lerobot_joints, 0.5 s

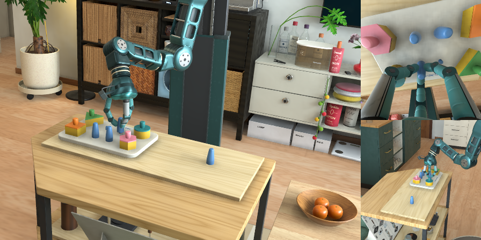R joints 42 8 102 38 -97 111, 389 -217 66, 0 -1 -100, -81 -59 1, 13, tips 0 -13 151, 14 8 152, -13 7 151. Torso joints 702. Base. Camera 1721 159 647, -92 -12 -38, -16 98 7
{"j1.pos": 42.1, "j2.pos": 8.0, "j3.pos": 102.1, "j4.pos": 37.5, "j5.pos": -97.3, "j6.pos": 110.5, "grip.pos": 9, "thumb_x.pos": 0.0, "thumb_y.pos": -13.3, "thumb_z.pos": 151.3, "index_x.pos": 13.6, "index_y.pos": 7.9, "index_z.pos": 151.8, "middle_x.pos": -12.9, "middle_y.pos": 7.5, "middle_z.pos": 151.2, "t1.pos": 702.2, "forward.pos": 0.0, "left.pos": 0.0, "turn_left.pos": 0.0}

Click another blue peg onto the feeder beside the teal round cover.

{"j1.pos": 42.0, "j2.pos": 7.9, "j3.pos": 99.3, "j4.pos": 37.3, "j5.pos": -95.0, "j6.pos": 108.8, "grip.pos": 19, "thumb_x.pos": 0.0, "thumb_y.pos": 14.7, "thumb_z.pos": 133.2, "index_x.pos": -23.4, "index_y.pos": -13.2, "index_z.pos": 119.7, "middle_x.pos": 23.1, "middle_y.pos": -11.5, "middle_z.pos": 121.2, "t1.pos": 701.9, "forward.pos": -0.1, "left.pos": 0.0, "turn_left.pos": 0.0}
